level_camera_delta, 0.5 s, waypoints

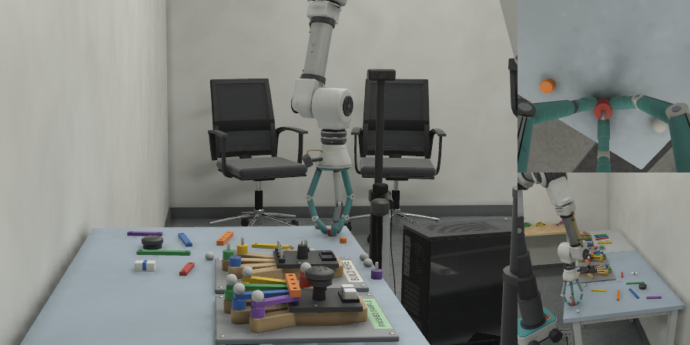R 172 443 1897, 0 100 0, -15 0 99, 18, tips 0 -16 199, 13 7 199, -14 8 199. Base. Camera 458, 0 16 99, 100 0 0

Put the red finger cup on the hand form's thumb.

R485439461500499500486t500504499i494497498m505497498 B500500500
